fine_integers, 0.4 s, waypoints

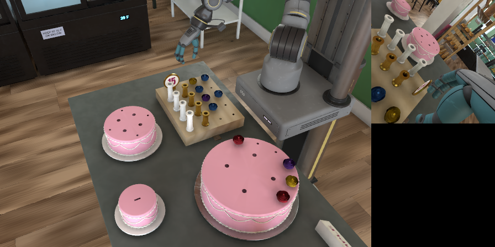R 315 -214 913, 0 0 -100, 99 14 0, 39, tips 13 14 104, 20 65 105, 6 65 105. Base. Camera 733 697 1571, -29 -65 -70, -91 42 -2
31524,-21374,91344,20574,23699,15,3876,1281,1379,10429,2036,6530,10549,573,6501,10543,0,0,0

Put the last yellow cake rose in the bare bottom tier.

30043,-20013,85318,15139,27467,29,3915,1214,1347,10432,2032,6536,10546,576,6492,10544,5,0,0
